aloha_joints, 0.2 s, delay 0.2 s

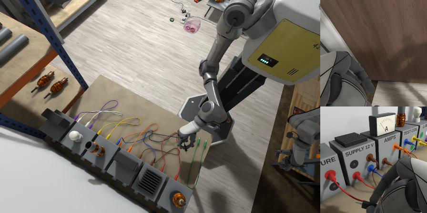R joints -7 1 -30 113 -38 -68 97, 531 -146 894, 51 33 -79, 57 -82 2, 0, tips 18 40 123, 20 61 124, 7 48 68, -11 46 60. L joints -28 45 -33 133 -19 -67 91, 328 332 848, 12 -17 -98, -82 -58 0, 13, tips 16 -30 122, 18 -71 124, 7 -47 80, -11 -43 71. Torso joints 841. Base. Camera 739 -255 1720, -38 -13 -92, -48 87 8
[-0.491, 0.793, -0.576, 2.323, -0.324, -1.170, 1.593, 0.13, 0.016, -0.030, 0.122, 0.018, -0.071, 0.124, 0.007, -0.047, 0.080, -0.011, -0.043, 0.071, -0.125, 0.022, -0.519, 1.965, -0.666, -1.183, 1.689, 0.00, 0.018, 0.040, 0.123, 0.020, 0.061, 0.124, 0.007, 0.048, 0.068, -0.011, 0.046, 0.060, 0.841, 0.000, 0.000, 0.000]

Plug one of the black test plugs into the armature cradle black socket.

[-0.491, 0.793, -0.576, 2.324, -0.323, -1.171, 1.593, 0.13, 0.016, -0.030, 0.122, 0.017, -0.072, 0.124, 0.007, -0.047, 0.080, -0.011, -0.043, 0.071, 0.073, -0.052, -0.633, 1.638, -0.944, -1.542, 2.197, 0.00, 0.020, 0.063, 0.112, 0.023, 0.040, 0.110, 0.007, 0.049, 0.067, -0.011, 0.046, 0.060, 0.841, 0.000, 0.000, 0.000]
